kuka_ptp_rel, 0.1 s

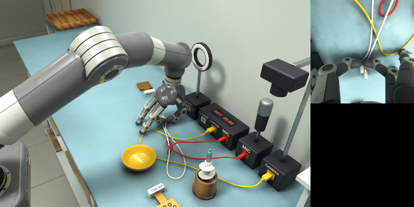R joints 6 55 43 77 -57 81 -165, 648 214 3, -12 0 -99, -99 -3 12, 0, tips 0 -13 156, 30 107 170, 0 10 159, -30 101 173. Torso joints 621. Base. Camera 317 -575 689, 28 77 -57, 94 -34 0

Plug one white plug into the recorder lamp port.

PTP_REL {A1 0.05, A2 -0.05, A3 0.02, A4 -0.01, A5 0.00, A6 0.08, A7 -0.08}
GRIP(0.0)
